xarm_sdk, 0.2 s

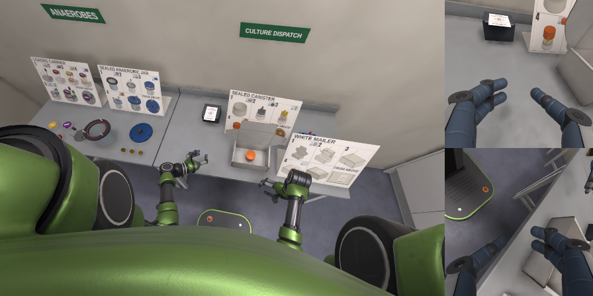R 320 -169 929, 14 60 -79, 54 62 57, 34, tips 0 -26 145, 12 26 146, -12 25 146. L 461 204 907, 82 -24 -51, -23 -97 9, 34, tips 0 26 145, 12 -25 147, -12 -25 147. Base. Camera 93 12 1789, 44 8 -89, 18 -98 0
right.set_servo_cartesian([320.2, -169.3, 929.0, 144.1, -13.4, 148.6])
right.set_gripper_position(232)
right.move_thumb(0.0, -26.0, 145.4)
right.move_index(11.5, 25.5, 146.4)
right.move_middle(-11.5, 25.4, 146.4)
left.set_servo_cartesian([460.8, 204.1, 906.5, 169.7, -58.6, -4.4])
left.set_gripper_position(230)
left.move_thumb(0.0, 26.0, 145.3)
left.move_index(11.5, -25.2, 146.7)
left.move_middle(-11.5, -25.1, 146.8)
base.move(0.0, 0.0, 0.0)

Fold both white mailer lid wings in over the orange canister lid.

right.set_servo_cartesian([343.6, -157.3, 928.6, 140.7, -19.3, 137.6])
right.set_gripper_position(228)
right.move_thumb(0.0, -26.1, 145.7)
right.move_index(11.5, 25.4, 146.5)
right.move_middle(-11.5, 25.3, 146.4)
left.set_servo_cartesian([486.9, 166.3, 919.2, 170.7, -54.7, -4.2])
left.set_gripper_position(232)
left.move_thumb(0.0, 26.1, 145.1)
left.move_index(11.5, -25.1, 146.5)
left.move_middle(-11.5, -25.5, 146.6)
base.move(-0.1, 0.0, 0.0)
